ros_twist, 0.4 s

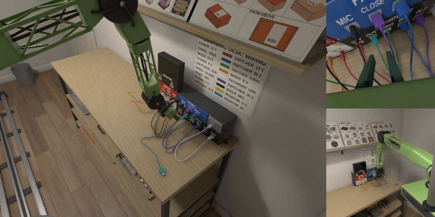R 997 138 888, 60 6 -80, 9 -100 0, 30. Base. Camera 579 -613 1676, 31 70 -65, 92 -40 1

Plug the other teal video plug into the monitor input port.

twist: {linear: {x: -0.140, y: -0.056, z: 0.033}, angular: {x: 0.03, y: 0.01, z: -0.69}}
gripper: {position: 0.030}
cmd_vel: {linear: {x: 0.000, y: 0.000}, angular: {z: 0.000}}
